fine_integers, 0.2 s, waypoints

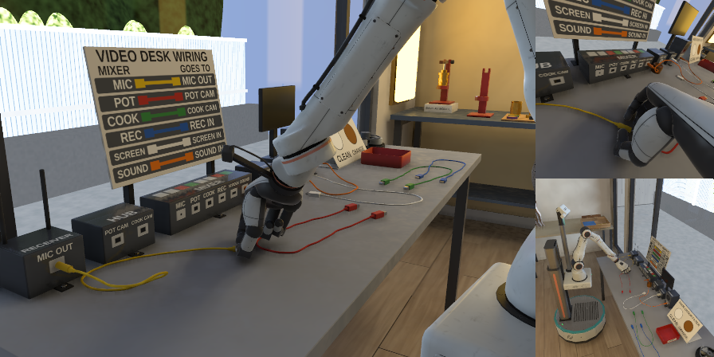R 600 93 0, 23 24 -94, 71 -70 0, 10, tips 25 45 154, 25 89 157, 9 62 105, -14 57 94, -30 55 84. Base. Camera -25 703 372, 65 -72 -25, -74 -67 0
59998,9293,-19,-27396,-11415,-4736,972,2465,4452,15423,2497,8950,15651,909,6157,10520,-1409,5692,9395,-3002,5532,8446,0,0,0

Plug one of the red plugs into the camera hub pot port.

60026,9307,-2,-27407,-11400,-4752,759,2465,4652,15423,2497,8650,15651,905,6171,10546,-1419,5716,9313,-2961,5532,8465,-16,-3,1
